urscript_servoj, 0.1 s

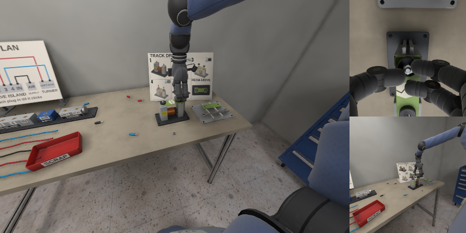R joints 146 31 -131 120 -60 36 -9, 635 -169 118, 0 0 -100, -100 0 0, 2, tips 0 -15 159, 15 13 161, -15 7 158. Torso joints 458. Base. Head -14 40. Camera 137 -25 434, 74 -18 -64, -24 -97 0
servoj([2.5442, 0.5403, -2.2932, 2.0984, -1.0549, 0.6249, -0.1518])
rq_move(251)
set_thumb([0.000, -0.015, 0.159])
set_index([0.015, 0.013, 0.161])
set_middle([-0.015, 0.007, 0.158])
set_torso([0.458])
set_base([0.000, 0.000, 0.0000])
set_head([-0.2460, 0.6966])

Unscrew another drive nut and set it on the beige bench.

servoj([2.5700, 0.5295, -2.3255, 2.1096, -1.0188, 0.6284, -0.5709])
rq_move(255)
set_thumb([0.000, -0.009, 0.156])
set_index([0.015, 0.007, 0.157])
